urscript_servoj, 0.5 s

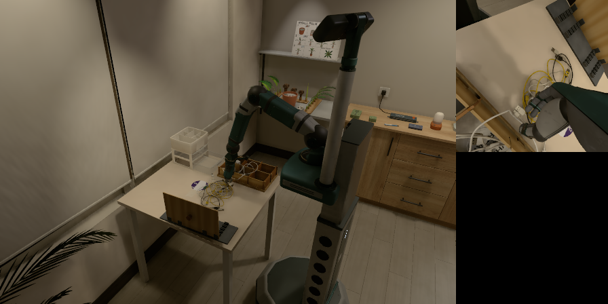R joints -1 60 103 6 -100, 549 -29 74, 26 -59 -77, -4 79 -62, 23, tips 15 28 125, 24 66 125, 6 65 125. Torso joints 757. Base. Camera -329 1239 1151, 50 -70 -51, -82 -58 0
servoj([-0.0150, 1.0537, 1.7913, 0.1093, -1.7494])
rq_move(194)
set_thumb([0.015, 0.028, 0.125])
set_index([0.024, 0.066, 0.125])
set_middle([0.006, 0.065, 0.125])
set_torso([0.757])
set_base([0.000, 0.000, 0.0000])

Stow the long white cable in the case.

servoj([0.0046, 1.1000, 1.7473, 0.1067, -1.7486])
rq_move(195)
set_index([0.024, 0.066, 0.126])
set_middle([0.006, 0.066, 0.125])
set_base([0.000, 0.000, -0.0002])
